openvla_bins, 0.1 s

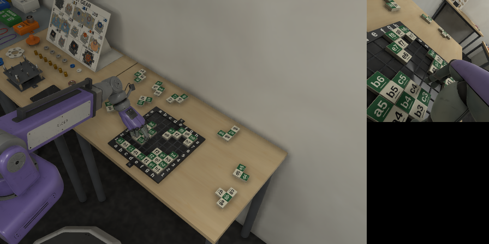R -181 46 1384, -1 67 74, 76 49 -43, 69, tips 15 6 122, 24 89 123, 6 90 123, -9 30 76, -18 31 67. Base. Camera 1907, 2 -67 -74

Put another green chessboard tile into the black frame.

120 119 132 128 132 133 189 128 128 128 128 128 128 128 128 128 128 128 129 128 129 130 128 128 128
